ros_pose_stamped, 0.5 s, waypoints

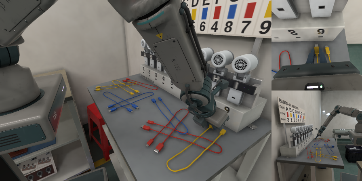R 674 -186 816, 56 13 -82, 23 -97 0, 15. Camera 310 -468 1173, 26 85 -46, 94 -32 -7
pose: {position: {x: 0.6740, y: -0.1865, z: 0.8156}, orientation: {x: -0.946, y: -0.112, z: -0.301, w: 0.035}}
gripper: {position: 0.0147}

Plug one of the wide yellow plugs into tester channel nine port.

pose: {position: {x: 0.6726, y: -0.1884, z: 0.8541}, orientation: {x: -0.947, y: -0.111, z: -0.299, w: 0.034}}
gripper: {position: 0.0000}
